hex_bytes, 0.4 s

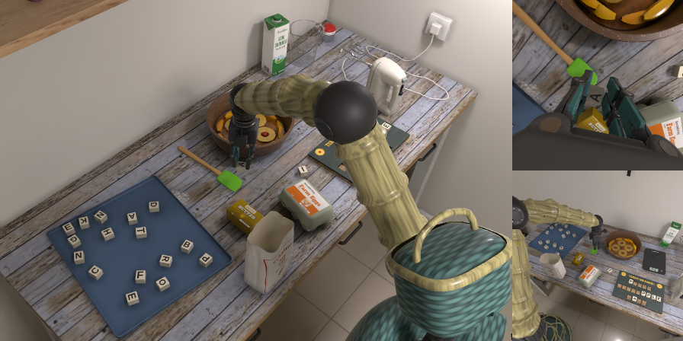R 4 1117 1070, -1 100 -1, 99 1 -15, 27. Base. Camera 1217, 3 74 68, 100 -4 0

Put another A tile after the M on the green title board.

A44C3F7FD80A80E871FF1800800800
